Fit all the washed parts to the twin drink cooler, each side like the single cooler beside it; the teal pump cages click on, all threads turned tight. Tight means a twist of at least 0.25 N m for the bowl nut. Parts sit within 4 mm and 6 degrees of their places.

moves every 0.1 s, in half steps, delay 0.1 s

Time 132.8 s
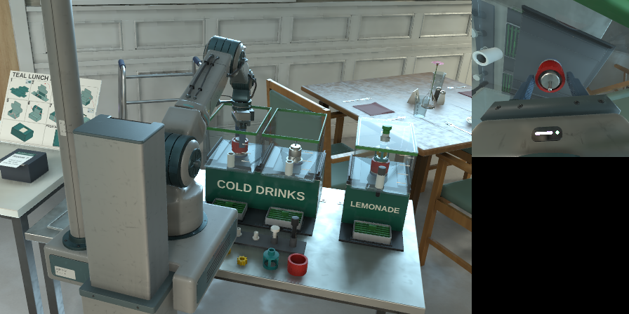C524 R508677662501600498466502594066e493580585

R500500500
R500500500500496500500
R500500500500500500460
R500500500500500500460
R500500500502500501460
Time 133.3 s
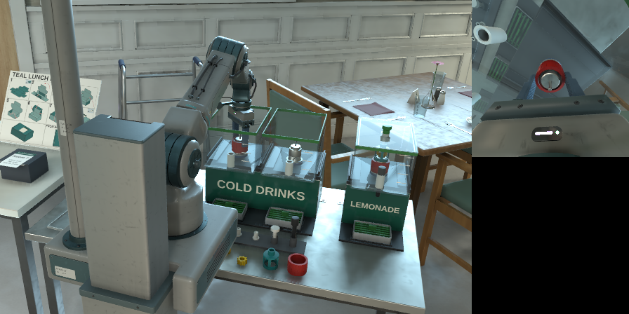C524 R508677662501600498454502589057e494580584

R500500500500500500490
R500500500500508500490e491498502
R500500500500546500490
R500500500500588500500
R500500500500610500500
R500500500501616498500
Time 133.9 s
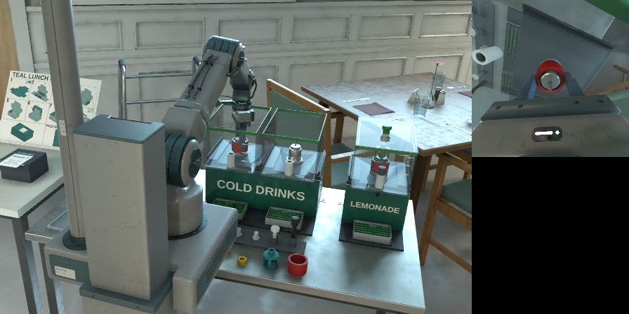C524 R508677662500600498502502600057e490579585

R500500500501616498500
R500500500501616498500
R500500500501616498500
R500502500499616498500
R499502502499616496500
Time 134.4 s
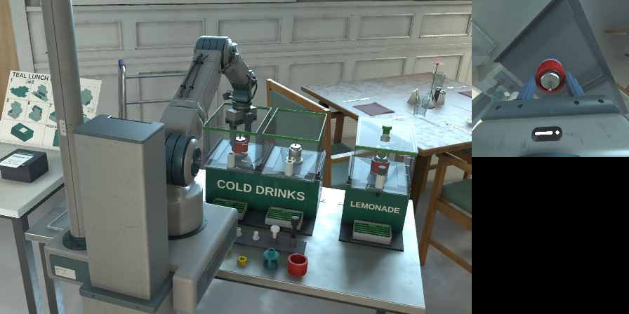C524 R508677662500600499586501550057e484579587

R499502502499616496500
R499502502501616496500e464506511
R502502501501616496500
R502502501499616496500
R502502501499616496500
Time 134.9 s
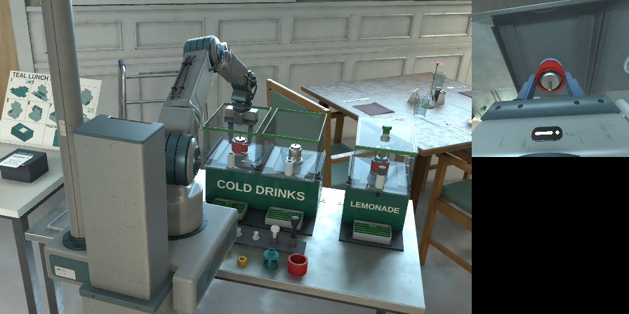C524 R508677662499600499588500453057e477581589

R502502501499616496500
R502502501497616495500
R502502501497616495500
R502502501497616497500
R502502501497616497500
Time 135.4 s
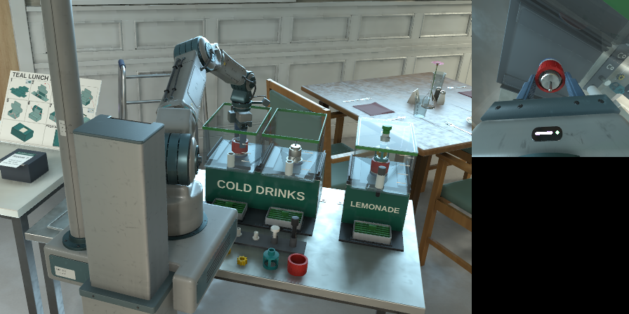C524 R508677662500600500507500400057e470583591

R502502499497616497500e470522511
R502502499496616499500
R502502499496616499500
R502502499496616499500
R501502498496608499500
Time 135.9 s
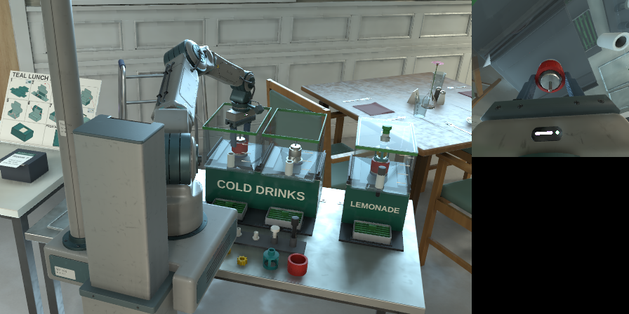C524 R508677662501600500419501442057e464586592

R501502498496572499500
hold
hold
hold
hold
R502502499499500502510
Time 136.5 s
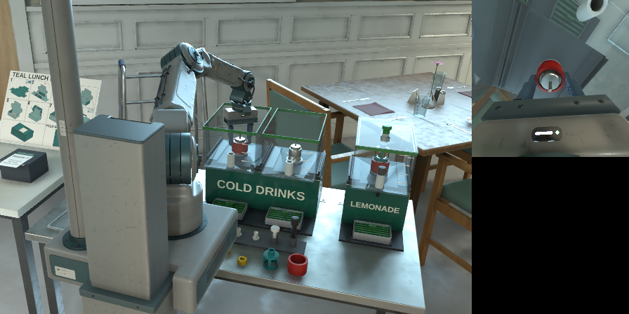C524 R508677662501600499405501470057e463588593

R502502499499500502509
R500502500498492499500
R498500499498454499500
R498500499500414500500
R500498500501390502500
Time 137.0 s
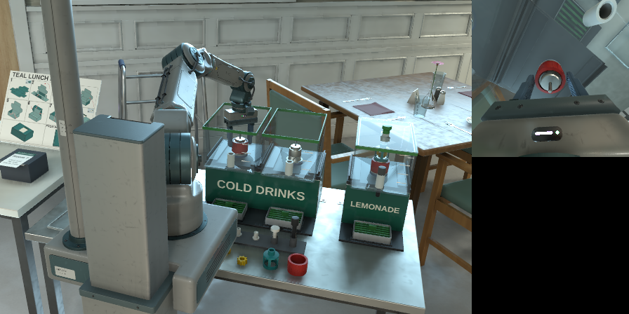C524 R508678662501600499417500444066e465587592

R500498500499384502500e516490496
R500498500499384502500
R500500500500384500500
R502498501499384502500
R501498498499384502500
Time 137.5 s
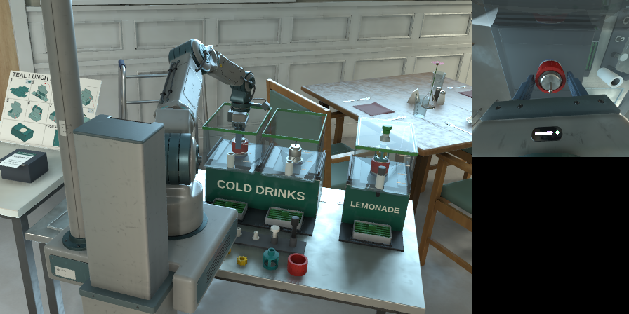C524 R508677662501600498504498400066e470584591

R500500500499384502500
R500500500499384502500
R500498500499384502500
R500498500499384502500
R500500500501384502500
